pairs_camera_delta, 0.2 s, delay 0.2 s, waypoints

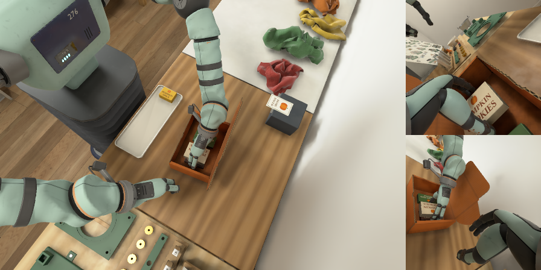R -106 144 563, 9 35 93, 97 -25 0, 40, tips 13 13 105, 18 65 105, 3 65 105. L -23 69 771, -6 38 92, 37 -85 38, 71, tips 13 4 105, 18 -79 106, 3 -80 106. Base. Camera 780, 6 -38 -92

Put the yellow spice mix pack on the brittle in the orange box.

R: position x=+0 y=-1 z=+0 rotation rx=-0.2 ry=+0.1 rz=-0.1 grip=+1 thumb thumb_x=+0 thumb_y=+0 thumb_z=-1 index index_x=+0 index_y=+0 index_z=+0 middle middle_x=+0 middle_y=+0 middle_z=+0 | L: position x=+2 y=-13 z=-27 rotation rx=-0.1 ry=+0.1 rz=+0.3 grip=-1 thumb thumb_x=+0 thumb_y=-1 thumb_z=+0 index index_x=+0 index_y=+0 index_z=+0 middle middle_x=+0 middle_y=+0 middle_z=+0 | base forward=+0 left=-1 turn_left=+0.0
